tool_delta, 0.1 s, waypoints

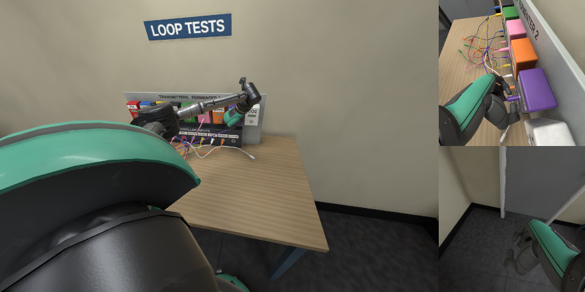R 558 383 -125, 3 89 46, 93 15 -35, 10, tips 18 29 107, 18 65 108, 7 43 74, -10 40 66, -21 39 60. L 56 387 639, 27 84 46, 96 -28 -5, 10, tips 18 -30 106, 18 -66 107, 6 -44 71, -10 -41 63, -22 -40 57. Base. Head 52 37. Camera 559, -4 64 77, 100 6 0

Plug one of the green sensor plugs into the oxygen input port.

R513486514506499483502t500498500i500501500m500500500r500500499l500500500 L496499479500500500501t500500501i500501501m500501503r500500501l500500501 B500500500 E495500
